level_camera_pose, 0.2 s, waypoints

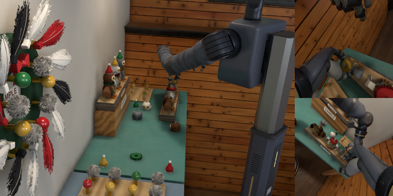R 324 568 1930, 0 100 0, -100 0 -4, 14, tips 14 26 125, 15 68 125, 6 43 74, -10 41 66, -21 39 59. L 191 664 1986, 0 100 0, -62 0 -78, 48, tips 15 -15 125, 23 -78 125, 6 -78 125, -10 -40 66, -21 -39 59. Base. Camera 775, 2 37 93, 100 -5 0
R581642733500600500400500496014t500500500i500500500m500500500r500500500l500500500 L548666747500600500438500422048t500500500i500500500m500500500r500500500l500500500 B500500500

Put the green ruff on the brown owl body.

R581642732500600500400500496014t500501500m500500499l500500499 L547661746500600500438500422052t500502500i500498500m500498500l501500499
